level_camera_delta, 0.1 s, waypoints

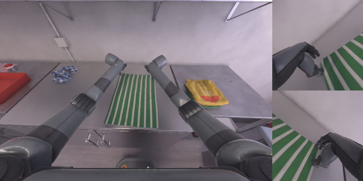R 149 515 627, 1 100 -2, 9 2 100, 47, tips 16 15 124, 26 78 124, 6 79 124, -15 79 121. L -139 503 673, -1 100 9, -9 9 -99, 48, tips 17 -16 124, 26 -79 125, 6 -82 125, -16 -80 121. Base. Head 0 49. Camera 554, 0 75 66, 100 0 0

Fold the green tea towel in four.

R500500500502500500501t500500500i500501500m500500500r500500500 L501504496495500501501t500502500i500501500m500501500r500500500 B501500500 E499500
